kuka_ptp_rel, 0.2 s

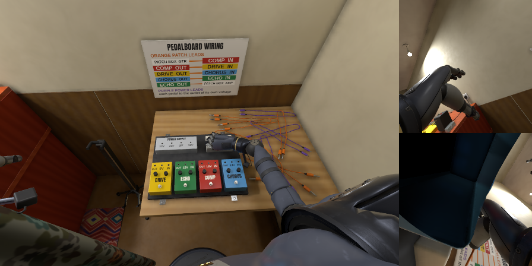R joints 4 17 8 71 95 -51 -167, 583 -295 71, 93 0 -36, 1 100 4, 2, tips 16 35 104, 18 60 110, 7 45 63, -10 43 55, -22 42 51. L joints -5 42 1 139 -11 -40 49, 521 285 436, 87 0 -50, -50 0 -87, 96, tips 15 12 123, 21 -106 124, 4 -106 125, -13 -107 122, -28 -104 102. Torso joints 862. Base. Head -23 51. Camera 121 -31 748, 58 -25 -77, -40 -92 0

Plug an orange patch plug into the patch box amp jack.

R: PTP_REL {A1 -0.90, A2 0.04, A3 0.18, A4 1.03, A5 0.04, A6 0.04, A7 0.27}
R: GRIP(9.0)
R: SET_thumb({thumb_x -0.1, thumb_y -6.3, thumb_z 0.5})
R: SET_index({index_x -0.8, index_y 7.9, index_z -0.7})
R: SET_middle({middle_x 0.0, middle_y -0.5, middle_z 2.4})
L: PTP_REL {A1 0.21, A2 -0.08, A3 -0.24, A4 -0.02, A5 -0.08, A6 -0.14, A7 -0.09}
